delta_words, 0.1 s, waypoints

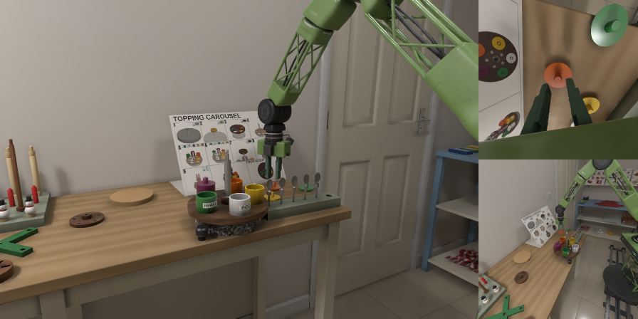R 122 334 1107, 0 100 0, 80 0 -60, 28. Base. Camera 376, 0 23 97, 100 0 0

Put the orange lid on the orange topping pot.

R right 3 down 2 away 4 ccw 1 B500501500
